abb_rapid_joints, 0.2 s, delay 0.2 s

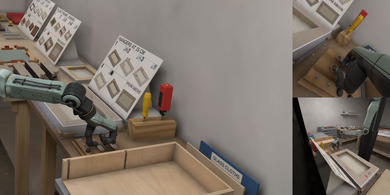R joints 56 1 90 25 -62 -44, 424 -341 13, 2 0 -100, 95 -31 2, 9, tips 23 36 129, 24 77 131, 8 52 89, -14 49 80. Torso joints 830. Camera -582 -1372 783, 72 60 -36, 67 -73 12
MoveAbsJ [55.9,1.2,90.0,25.4,-62.1,-44.2], vmax, fine, tool0;
g_MoveTo 9.0;
Set_thumb [22.6,36.5,128.9];
Set_index [23.8,76.6,130.8];
Set_middle [7.9,52.5,89.5];
Set_ring [-13.7,48.7,79.9];
Set_torso [830.1];

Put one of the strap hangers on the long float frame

MoveAbsJ [55.9,1.2,88.4,25.8,-60.6,-45.0], vmax, fine, tool0;
g_MoveTo 9.1;
Set_thumb [22.6,36.4,128.9];
Set_index [23.8,76.8,130.9];
Set_middle [7.9,52.4,89.4];
Set_ring [-13.7,48.7,80.0];
